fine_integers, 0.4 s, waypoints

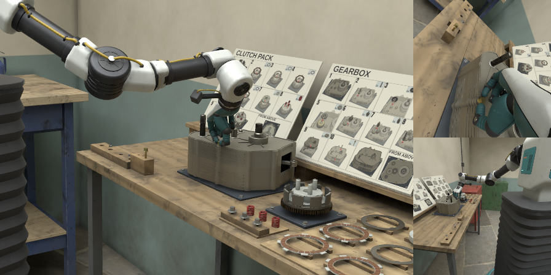R 453 -543 117, 14 -8 -99, 49 87 0, 6, tips 18 32 106, 18 62 108, 6 43 74, -10 40 66, -22 39 59. Base. Camera -894 -1510 534, 78 59 -23, 61 -79 3
45261,-54340,11739,7538,28892,-607,578,1755,3185,10617,1806,6217,10827,598,4309,7407,-971,3998,6578,-2159,3944,5945,0,0,0

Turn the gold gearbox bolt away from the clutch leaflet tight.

45266,-54385,11726,6295,29190,-501,17,1755,3685,10617,1806,5617,10727,583,4341,7368,-972,3998,6583,-2120,3940,5885,-57,-69,0
